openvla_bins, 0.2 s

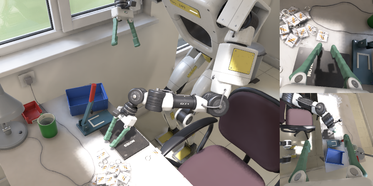R -63 -228 1275, 12 99 -2, -71 8 -70, 124. L -135 220 1271, -51 83 22, -62 -53 58, 33. Camera 1044, 3 -75 -66

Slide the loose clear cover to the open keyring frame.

128 128 128 128 128 128 255 137 123 133 128 128 128 57
